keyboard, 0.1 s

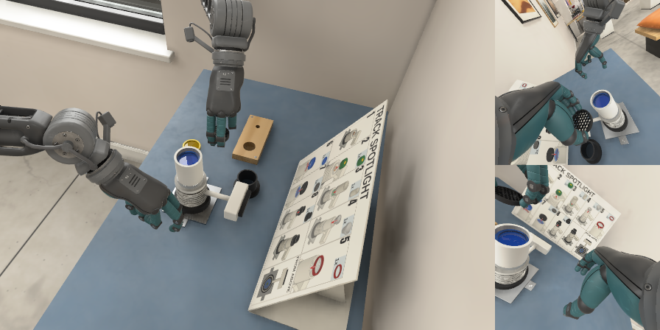R -151 645 415, 1 100 0, 94 -1 -33, 70, tips 15 4 124, 24 89 125, 6 89 125, -10 40 66. L -35 586 592, 0 100 1, 5 -1 100, 42, tips 15 -18 124, 24 -76 125, 6 -75 125, -10 -42 56. Base. Camera 788, 3 76 65, 100 -4 0

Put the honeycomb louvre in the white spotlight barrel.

L> a12 r2 s7 x15
